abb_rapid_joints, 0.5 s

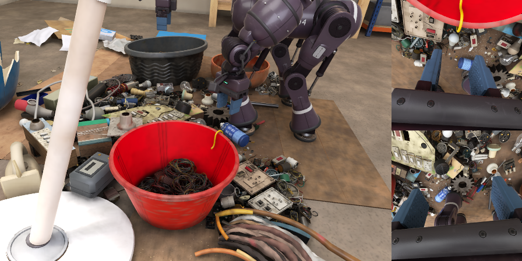R joints 63 13 -52 87 15 -90 67, 510 81 420, 0 0 -100, 0 -100 0, 94. L joints 5 22 12 82 34 -45 28, 242 476 280, 1 0 -100, 73 -69 1, 42. Torso joints 21. Camera 308 1336 719, 3 -85 -53, -100 -7 6
T_ROB_R: MoveAbsJ [63.0,12.6,-52.4,86.7,15.1,-89.7,66.7], vmax, fine, tool0;
T_ROB_R: g_MoveTo 94.0;
T_ROB_L: MoveAbsJ [5.2,21.7,12.4,81.8,33.9,-44.9,27.8], vmax, fine, tool0;
T_ROB_L: g_MoveTo 42.3;
Set_torso [21.3];

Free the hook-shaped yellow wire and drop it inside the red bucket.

T_ROB_R: MoveAbsJ [63.0,12.5,-52.4,86.7,15.1,-89.7,66.7], vmax, fine, tool0;
T_ROB_L: MoveAbsJ [8.6,21.6,11.6,75.2,34.8,-41.8,25.9], vmax, fine, tool0;
